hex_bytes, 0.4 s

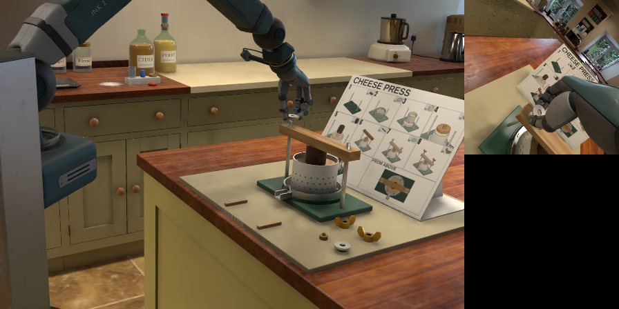R 167 326 1394, 0 100 0, 77 1 63, 22, tips 16 27 124, 21 64 125, 4 65 125. Base. Camera 530, 1 30 95, 100 -4 0

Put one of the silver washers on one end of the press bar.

80E7FF81F7F77F37F4EAA800800800800800800800800800800800800
